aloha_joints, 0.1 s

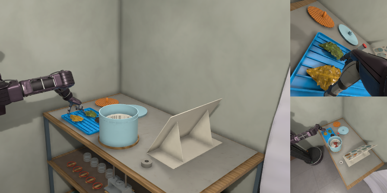R joints 97 17 -120 91 59 -72 112, 565 -49 65, -2 1 -100, 89 -45 -3, 61, tips 13 -11 103, 13 89 104, 6 37 62, -8 34 55, -18 33 50. Torso joints 621. Base. Camera -495 -1524 835, 72 61 -34, 66 -75 4
[1.692, 0.297, -2.092, 1.592, 1.037, -1.255, 1.963, 0.76, 0.013, -0.011, 0.103, 0.013, 0.089, 0.104, 0.006, 0.037, 0.062, -0.008, 0.034, 0.055, -0.018, 0.033, 0.050, 0.621, 0.000, 0.000, 0.000]

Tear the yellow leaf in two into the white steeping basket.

[1.638, 0.264, -2.116, 1.551, 0.994, -1.242, 2.016, 0.75, 0.013, -0.010, 0.103, 0.013, 0.089, 0.104, 0.006, 0.037, 0.062, -0.008, 0.034, 0.056, -0.017, 0.033, 0.050, 0.620, 0.000, 0.000, 0.000]
